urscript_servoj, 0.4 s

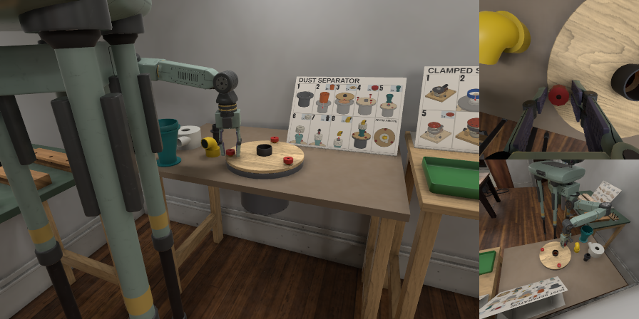R joints -1 104 93 120 79 80 -106, 446 -361 56, 0 -1 -100, -20 -98 0, 43. Torso joints 608. Base. Camera -527 -283 437, 91 -10 -40, -13 -99 -5
servoj([-0.0244, 1.8200, 1.6186, 2.0888, 1.3802, 1.4044, -1.8455])
rq_move(163)
set_torso([0.608])
set_base([0.000, 0.000, 0.0000])

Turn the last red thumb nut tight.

servoj([-0.0239, 1.8480, 1.6354, 2.0893, 1.3612, 1.3754, -2.1940])
rq_move(199)
